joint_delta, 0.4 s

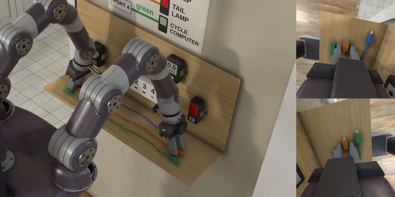R joints 0 43 17 94 -34 32 120, 475 -256 16, -1 -30 -96, -100 1 1, 26. L joints 0 44 14 96 -37 32 122, 473 262 16, -1 32 -95, 100 0 -1, 30. Torso joints 724. Base. Camera -521 -880 1225, 60 47 -65, 65 -76 6

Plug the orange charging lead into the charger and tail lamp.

R501506501495499498500501 L498506503494493496509501 B500500500
